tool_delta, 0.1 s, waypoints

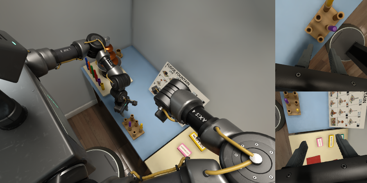R 161 641 315, 17 94 31, 66 -34 67, 68. L -46 926 445, 13 99 -8, -47 -1 -88, 38. Base. Camera 1867, 3 83 55, 100 -4 0

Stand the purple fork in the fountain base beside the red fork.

R499500500 L544523521499502516500 B500500500
